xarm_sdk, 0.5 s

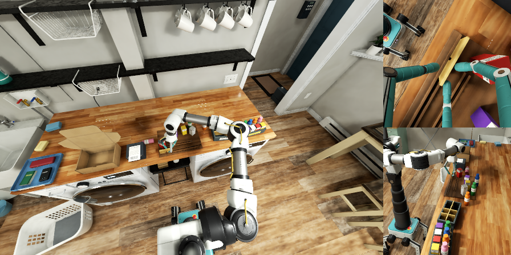R 513 69 1090, -2 21 -98, 100 6 0, 31, tips 0 -22 200, 19 11 200, -19 11 200. Camera 59 -19 1936, 59 -10 -80, -18 -98 0
arm.set_servo_cartesian([513.2, 69.3, 1090.3, -179.8, -11.9, 93.2])
arm.set_gripper_position(149)
arm.move_thumb(0.0, -21.8, 199.9)
arm.move_index(18.8, 11.0, 200.0)
arm.move_middle(-18.7, 10.9, 200.0)

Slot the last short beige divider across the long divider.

arm.set_servo_cartesian([513.2, 69.3, 1089.5, -179.8, -11.9, 93.2])
arm.set_gripper_position(47)
arm.move_thumb(0.0, -10.1, 199.2)
arm.move_index(9.8, 5.0, 200.0)
arm.move_middle(-9.7, 5.9, 200.0)
